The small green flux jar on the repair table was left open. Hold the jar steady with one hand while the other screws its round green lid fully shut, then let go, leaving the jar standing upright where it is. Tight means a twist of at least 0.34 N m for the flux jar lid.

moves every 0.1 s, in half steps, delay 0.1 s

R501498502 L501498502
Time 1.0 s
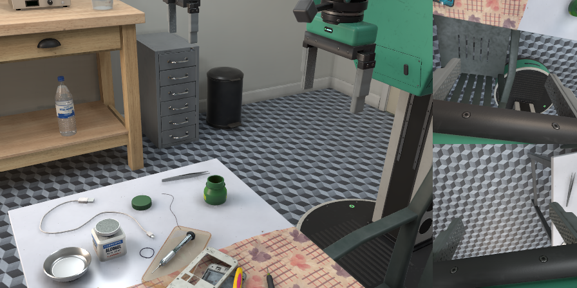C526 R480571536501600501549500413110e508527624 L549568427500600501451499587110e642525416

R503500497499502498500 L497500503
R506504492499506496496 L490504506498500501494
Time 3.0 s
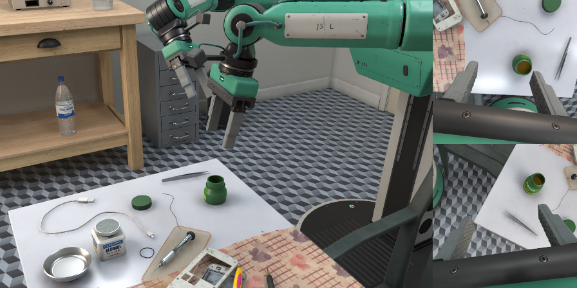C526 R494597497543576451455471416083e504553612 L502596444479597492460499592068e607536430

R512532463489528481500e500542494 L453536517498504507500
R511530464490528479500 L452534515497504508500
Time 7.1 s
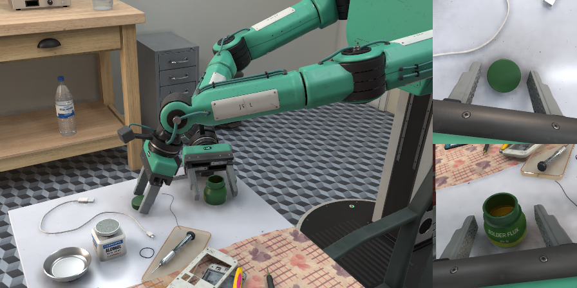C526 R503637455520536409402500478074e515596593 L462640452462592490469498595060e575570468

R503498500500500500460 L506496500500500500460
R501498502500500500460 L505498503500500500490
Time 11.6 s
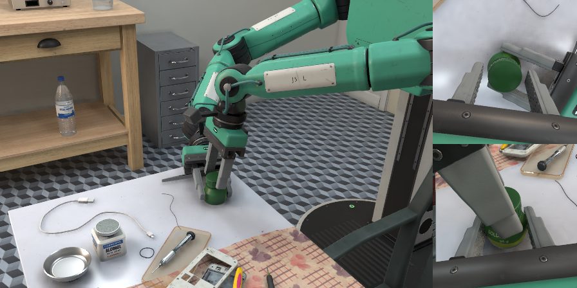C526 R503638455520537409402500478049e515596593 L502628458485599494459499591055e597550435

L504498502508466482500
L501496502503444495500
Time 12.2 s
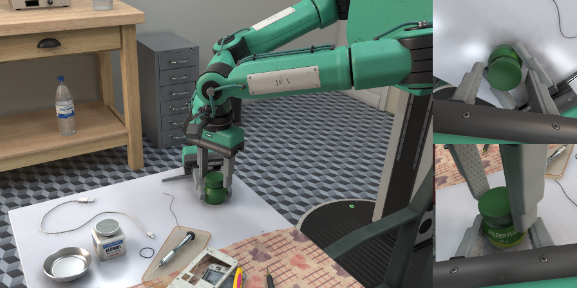C526 R503638455520537409402500478049e515596593 L503628459500600500416500553055e592551440

L503498500501412502500e494498505
L503498500501410502500
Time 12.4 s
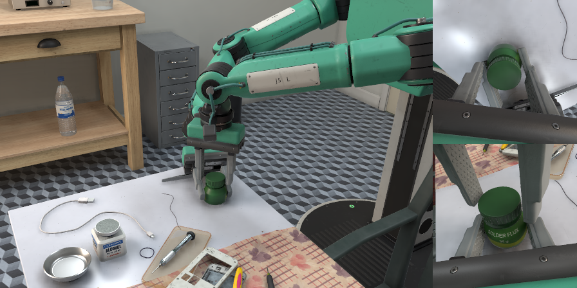C526 R503638455520537409402500478049e515596593 L502628459500600499403500523055e592550441

L500498500498410501500
L501498502498416501500
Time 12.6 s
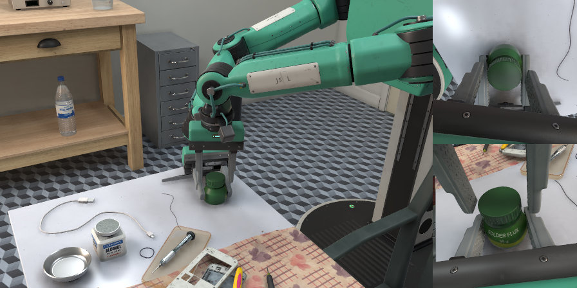C526 R503638455520537409402500478049e515596593 L503628459500600500401500488055e592549441

L503498500500430500500e495498507
L503498500500450500500
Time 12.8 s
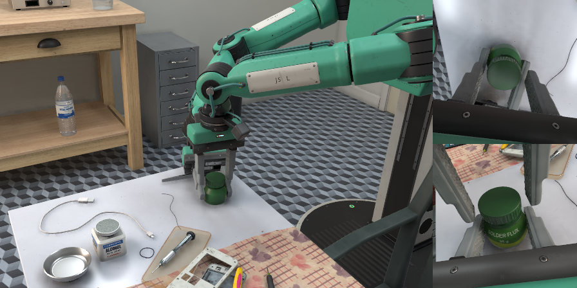C526 R503638455520537409402500478049e515596593 L502628459500600500410500457055e592549441

L501498502500474500500
L501498502
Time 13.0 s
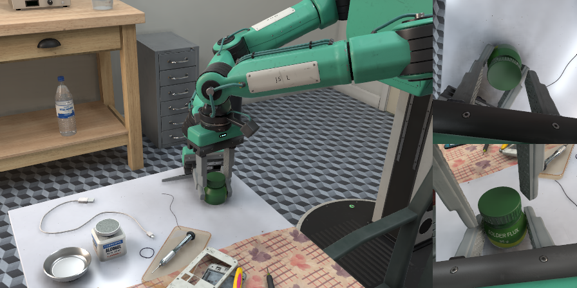C526 R503638455520537409402500478049e515596593 L503628458500600500420500439055e591548441

hold
L503498500498500501460
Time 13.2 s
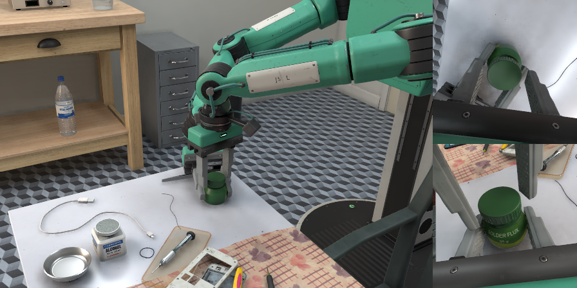C526 R503638455520537409402500478049e515596593 L502628459500600500423500437055e591548441

L503498500498500501460
L501498502500500500460
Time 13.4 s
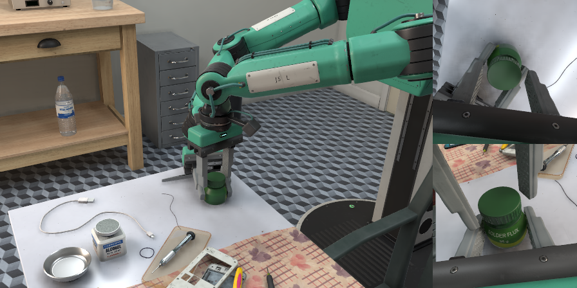C526 R503638455520537409402500478049e515596593 L503628459500600500423500437054e591548441

L501498502500500500490
L501498502500504500490
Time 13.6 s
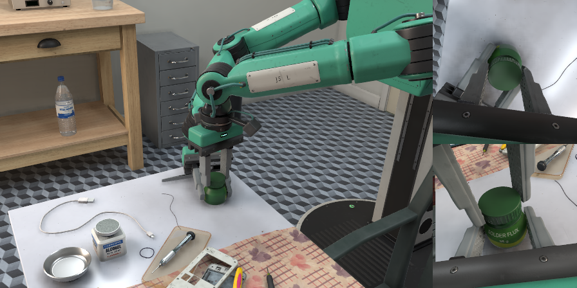C526 R503638455520537409402500478049e515596593 L503628459500600500423500437041e591548441

L501498502500516500490
L501500502500534500500
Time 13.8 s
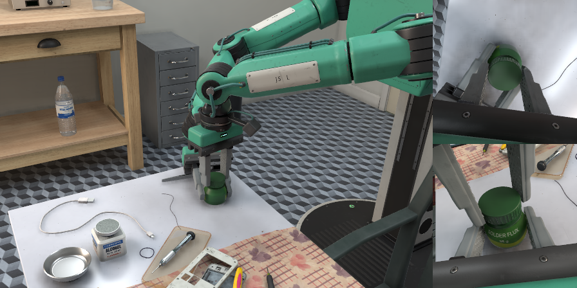C526 R503638455520536409402500478049e515596593 L503628459500600500422500438041e591548441

L501500502500564500500e495508504
L501500502500588500500
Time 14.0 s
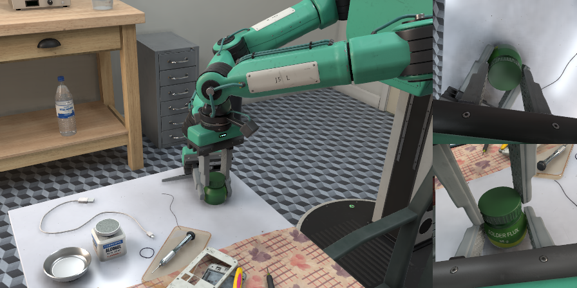C526 R503638455520536409402500478049e515596593 L503628459500600500417500444041e591549441

L501500502502600499500
L503500500502602499500e498516501
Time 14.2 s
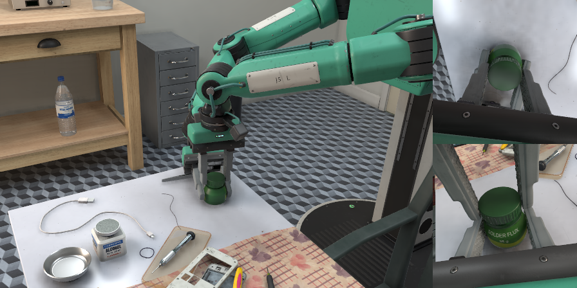C526 R503638455520536409402500478049e515596593 L502628459500600499402500478041e592549441

L503500500502600499500
L501500502500602497500e495510507
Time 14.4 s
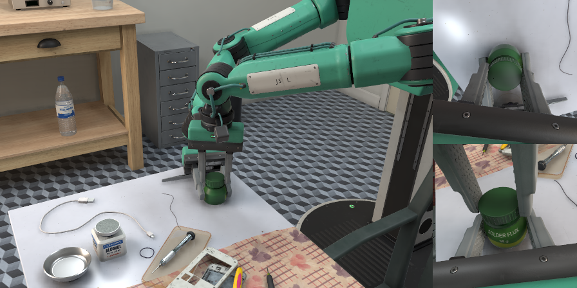C526 R503638455520537409402500478049e515596593 L503628459499600500401500517041e592550440

L501500502500602497500
L501500502499602498500
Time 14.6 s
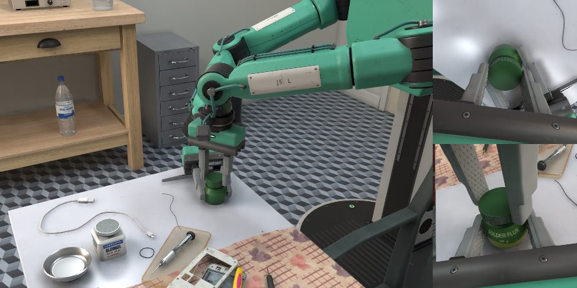C526 R503638455520537409402500478049e515596593 L503628459499600500410499544041e592551440

L503500500499602498500e495514504
L503500500500602497500
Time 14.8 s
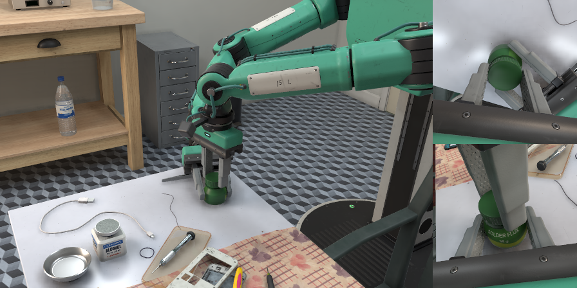C526 R503638455520536409402500478049e515596593 L503629459499600500442500582041e592552440

L501500502499602498500e491510508
L501500502499600498500
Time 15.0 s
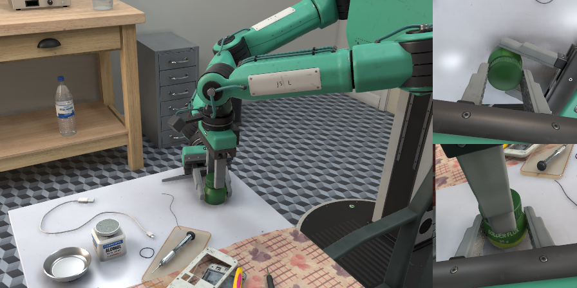C526 R503638455520536409402500478049e515596593 L503629459499600500478499597041e593553439

L501500502499602498500e495508507
L500500500499602498500
